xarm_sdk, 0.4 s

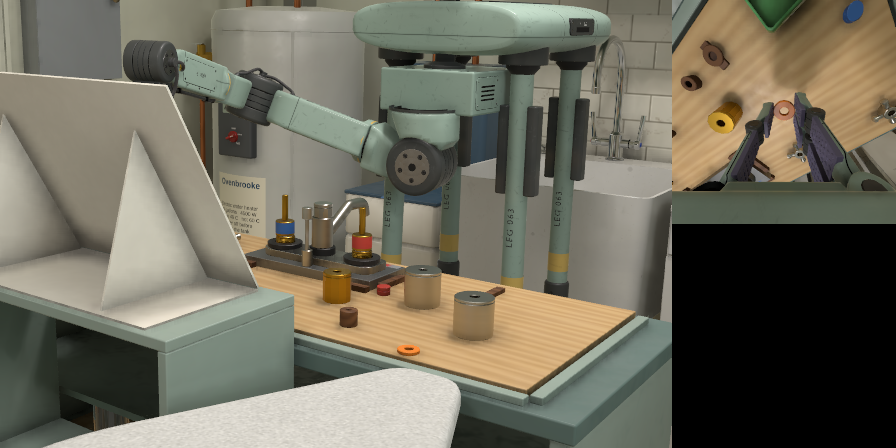R 669 -257 87, 0 -1 -100, -65 -76 1, 26. Camera 1732 893 412, -79 -57 -22, -59 81 2
arm.set_servo_cartesian([669.5, -257.3, 87.3, 179.6, -0.6, -40.3])
arm.set_gripper_position(181)

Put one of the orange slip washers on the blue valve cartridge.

arm.set_servo_cartesian([635.9, -180.7, 126.5, 179.7, 0.0, -40.3])
arm.set_gripper_position(159)
